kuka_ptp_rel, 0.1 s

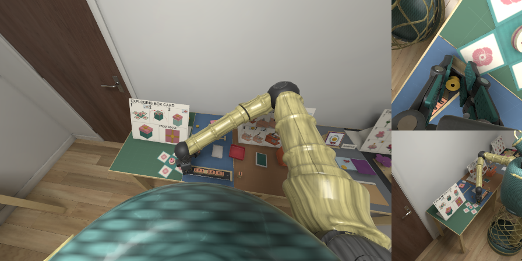R joints 88 17 58 125 -111 -66 9, 437 64 47, 0 -1 -100, 97 25 0, 23. Torso joints 778. Base. Camera 126 1 820, 62 1 -78, 2 -100 0

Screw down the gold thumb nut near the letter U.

PTP_REL {A1 -1.38, A2 0.93, A3 1.50, A4 -0.37, A5 -0.12, A6 -1.45, A7 10.73}
GRIP(16.7)
